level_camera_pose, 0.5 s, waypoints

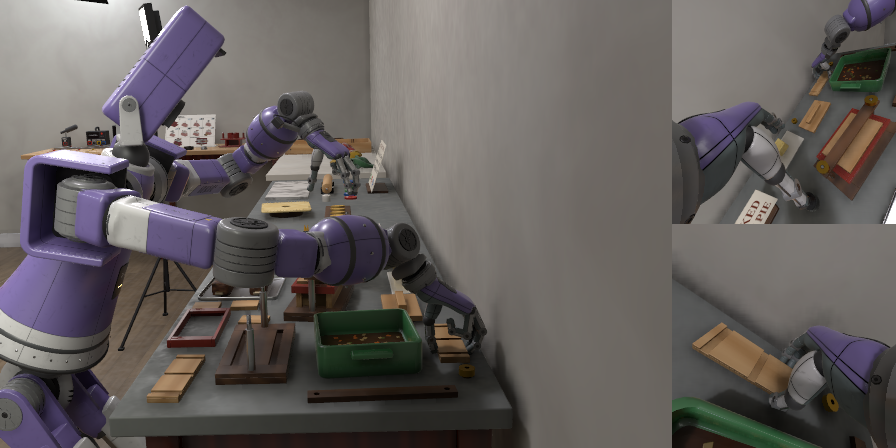R 200 476 1173, 0 100 0, 100 0 -1, 47, tips 15 16 124, 24 77 125, 7 77 125, -10 41 63. L -18 242 1601, 0 100 -1, -85 0 53, 96, tips 15 12 123, 24 -105 124, 6 -106 125, -10 -40 66. Base. Camera 490, -1 20 98, 100 3 0
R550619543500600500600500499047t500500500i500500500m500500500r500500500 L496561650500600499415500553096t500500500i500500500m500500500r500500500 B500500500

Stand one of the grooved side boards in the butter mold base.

R549613544497600502600503499032t501522496i499489498m500488497r500501494 L495559645501600501416500554088t500491501i500512501m500510500
